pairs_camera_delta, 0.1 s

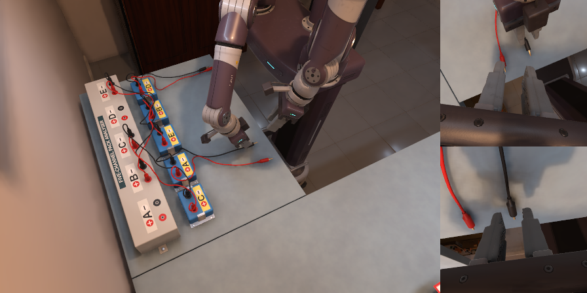R 84 -21 993, 42 31 85, -44 -76 49, 25. L 155 -70 848, -34 48 81, 13 -83 54, 25. Base. Camera 870, 0 -54 -84

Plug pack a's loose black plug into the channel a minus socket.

R: position x=+4 y=+1 z=+3 rotation rx=+0.3 ry=+0.8 rz=-0.2 grip=-3 | L: position x=+1 y=+0 z=+0 | base forward=+0 left=+0 turn_left=+0.0
